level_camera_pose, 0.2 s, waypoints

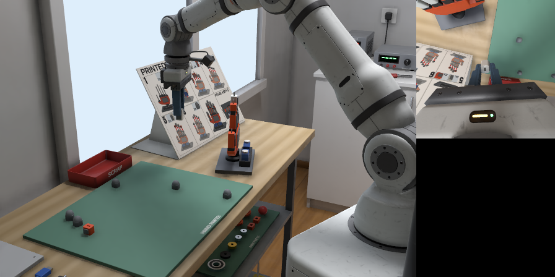R -82 418 1306, 0 100 0, -23 0 -97, 20. Base. Camera 600, 0 36 93, 100 0 0
R479605577500600500477500403020 B500500500

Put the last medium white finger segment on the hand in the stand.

R486599579501600499514499401000
